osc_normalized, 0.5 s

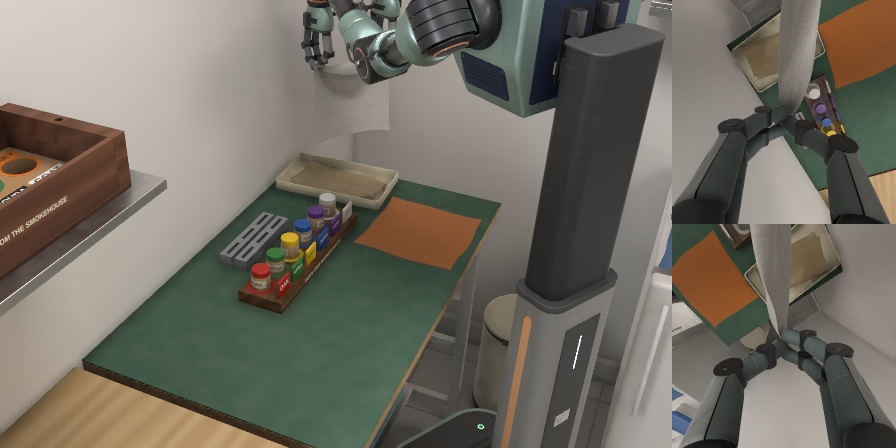R 632 -91 382, 1 0 -100, 100 0 1, 0, tips 0 -4 143, 12 6 145, -12 4 145. L 635 105 383, 2 0 -100, -100 0 -2, 0, tips 0 6 142, 12 -2 145, -12 -5 145. Base. Camera -898 1148 1106, 68 -49 -54, -58 -82 2

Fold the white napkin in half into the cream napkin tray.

[-0.020, 0.012, -0.093, 0.021, 0.120, -0.089, 1.00, 0.000, 0.000, 0.000, 0.000, 0.000, 0.000, 0.000, 0.000, 0.000, 0.026, 0.014, -0.096, 0.008, 0.019, -0.091, 1.00, 0.000, 0.000, 0.000, 0.000, 0.000, 0.000, 0.000, 0.000, 0.000, 0.000, 0.000, 0.000]
